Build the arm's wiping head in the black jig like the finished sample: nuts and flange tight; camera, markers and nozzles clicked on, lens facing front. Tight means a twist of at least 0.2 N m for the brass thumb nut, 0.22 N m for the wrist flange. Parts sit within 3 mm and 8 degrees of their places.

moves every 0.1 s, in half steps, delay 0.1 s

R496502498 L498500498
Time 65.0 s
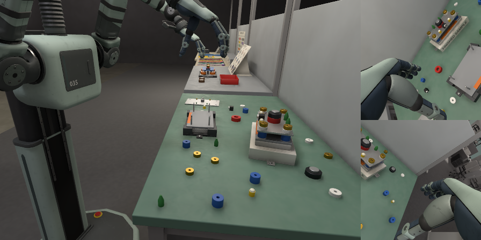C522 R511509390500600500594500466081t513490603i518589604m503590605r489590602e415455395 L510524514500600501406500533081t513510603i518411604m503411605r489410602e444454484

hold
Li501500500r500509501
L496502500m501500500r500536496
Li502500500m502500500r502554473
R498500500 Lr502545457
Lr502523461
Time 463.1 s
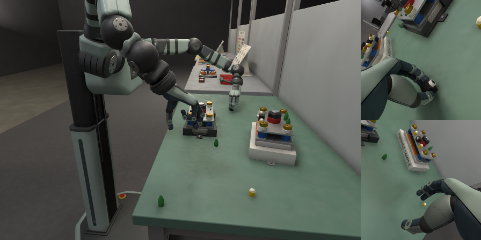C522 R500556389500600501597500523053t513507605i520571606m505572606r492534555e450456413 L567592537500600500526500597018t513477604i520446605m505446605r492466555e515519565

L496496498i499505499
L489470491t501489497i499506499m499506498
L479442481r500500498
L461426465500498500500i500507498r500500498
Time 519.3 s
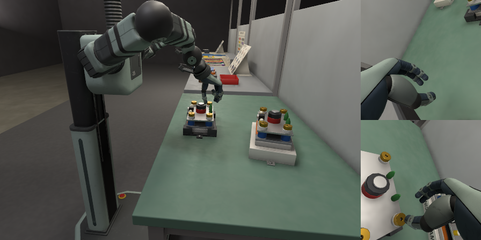C522 R529561464501600500589499545040t513514604i520566605m505566605r492533555e480495393 L523556582500600500411500545024t513479604i520443606m505442605r492466555e449528621

R489462407500500502500t500490500i500509500
R487464407t500494500
R489466407
R490472409
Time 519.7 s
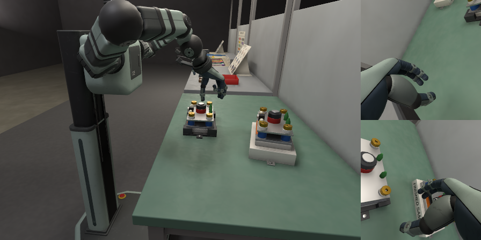C522 R526552445501600500589499545063t513501604i520577605m505577605r492534555e464496380 L523556582500600500411500545024t513479604i520443606m505442605r492466555e449528621

R490478414
R491492434
R495504458
R497508480
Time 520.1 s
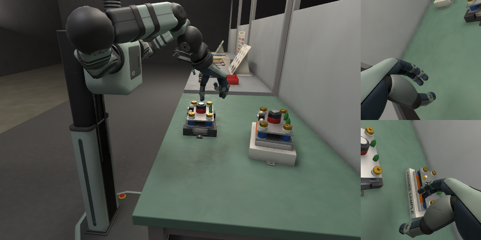C522 R524548428501600501589499545065t512500604i520578605m505578605r492534555e451500374 L523556582500600500411500545024t513479604i520443606m505442605r492466555e449528621

hold
hold
R498500500
hold
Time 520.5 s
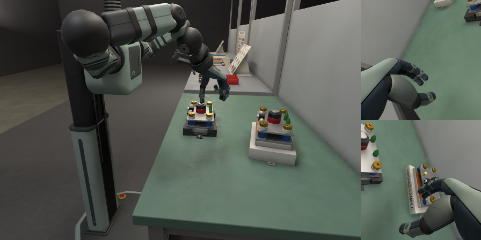C522 R524548426500600500589500545065t512500604i520578605m505578605r492534555e450501373 L523556582500600500411500545024t513479604i520443606m505442605r492466555e449528621

hold
hold
hold
hold
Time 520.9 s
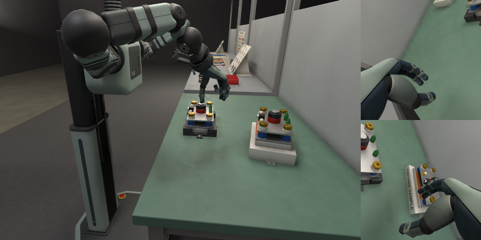C522 R524548426500600500589500545065t512500604i520578605m505578605r492534555e450501373 L523556582500600500411500545024t513479604i520443606m505442605r492466555e449528621

hold
hold
hold
hold
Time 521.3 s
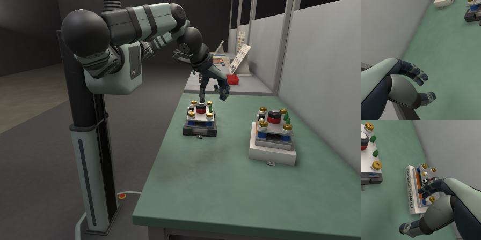C522 R524548426500600500589500545065t512500604i520578605m505578605r492534555e450501373 L523556582500600500411500545024t513479604i520443606m505442605r492466555e449528621

done
